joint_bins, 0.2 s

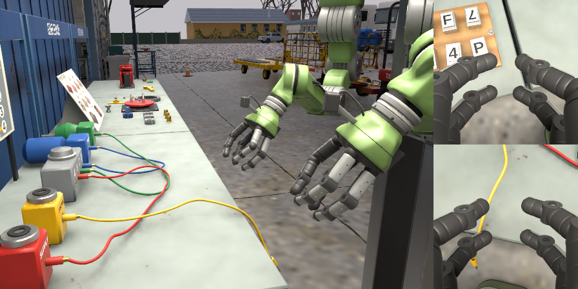R joints -43 -32 75 72 8 -93 145, 494 77 130, 65 15 -75, 24 -97 1, 30, tips 18 -23 146, 18 23 147, -18 23 147, -18 -23 147. L joints 51 -15 85 49 78 -122 78, 494 480 199, 62 -16 -77, -25 -97 0, 16, tips 18 16 147, 18 -16 147, -18 -16 147, -18 16 146. Torso joints 737. Base. Camera 729 932 427, -20 -94 -28, -98 21 -1

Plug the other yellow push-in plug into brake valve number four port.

113 109 137 140 137 114 135 60 128 128 128 128 128 128 128 128 128 128 128 128 128 129 128 128 128 128 128 33 128 128 128 128 128 128 128 128 128 128 128 128 128 128 128 128
